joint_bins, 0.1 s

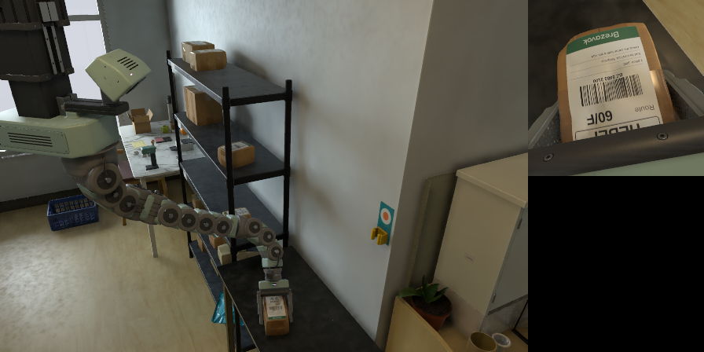R joints -68 18 17 3 -17 -27 110, 637 171 28, 22 -58 -79, -93 -37 0, 100. Torso joints 383. Base. Camera 890 -846 1145, -25 86 -44, 96 28 -1

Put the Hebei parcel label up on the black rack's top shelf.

130 128 127 128 126 128 128 226 128 128 128 128
